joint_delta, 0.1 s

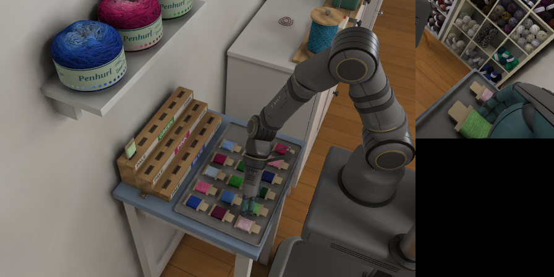R joints -16 24 -10 133 -113 -48 43, 317 147 16, -11 3 -99, 2 100 3, 31, tips 13 17 104, 18 61 105, 3 62 105. Torso joints 542. Base. Camera 184 726 922, 28 -61 -74, -91 -42 0

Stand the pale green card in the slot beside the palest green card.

R498465503529522526473484t501515496i499492498m500495499 B500500500
